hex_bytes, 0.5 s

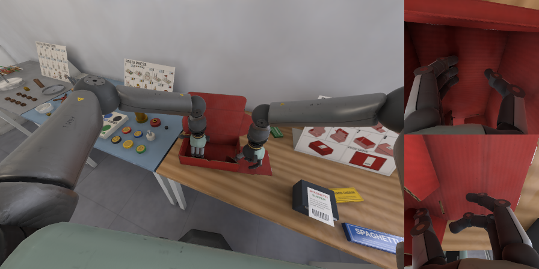R 237 601 346, 11 99 -1, 99 -11 -13, 53, tips 0 -92 136, 23 -1 140, 0 -22 97, -23 0 140. L -15 602 437, 2 99 15, 16 -15 98, 50, tips 0 34 145, 23 -33 147, 0 -33 147, -23 -33 147. Base. Camera 627, 0 74 67, 100 0 0

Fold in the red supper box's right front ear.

77D78F7FC7F980B7D880D8007DF7DC8008008008008008008008008008008008008008008008E08008008008008008008008008008007FC7F3800800800
